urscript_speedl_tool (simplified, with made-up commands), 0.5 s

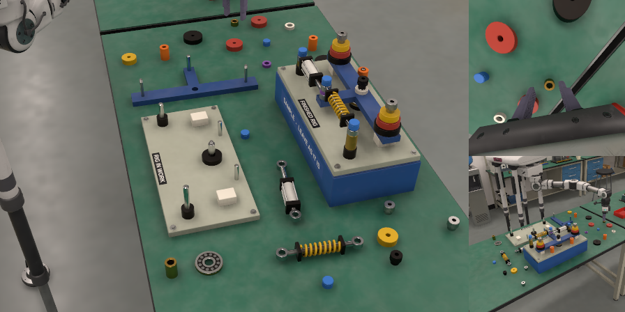R -3 992 1733, 0 100 -1, -86 0 51, 46. Base. Camera 1837, 0 67 74, 100 1 0

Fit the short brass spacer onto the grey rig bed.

speedl(in_tool([-0.008, 0.000, 0.004, 0.00, 0.00, 0.00]), a=5)
rq_move(148)
set_base([0.000, 0.000, 0.000])
